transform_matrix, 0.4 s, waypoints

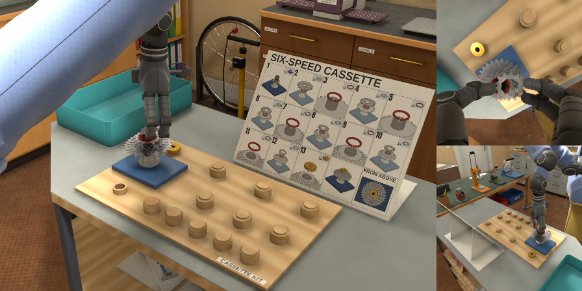R 692 -375 133, -4 5 -100, -88 -47 1, 46, tips 0 -35 160, 15 33 161, -15 33 161. Base. Camera -315 -760 691, 85 19 -49, 23 -97 1
matrix: 0.468 -0.883 -0.043 0.692 -0.882 -0.469 0.049 -0.375 -0.063 0.015 -0.998 0.133; gripper: 0.046; thumb: 0.000 -0.035 0.160; index: 0.015 0.033 0.161; middle: -0.015 0.033 0.161
base: 0.000 0.000 0.000

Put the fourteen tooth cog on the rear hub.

matrix: 0.468 -0.883 -0.038 0.706 -0.881 -0.469 0.059 -0.354 -0.070 0.006 -0.998 0.121; gripper: 0.031; thumb: 0.000 -0.032 0.159; index: 0.015 0.032 0.161; middle: -0.015 0.031 0.160
base: 0.000 0.000 0.001
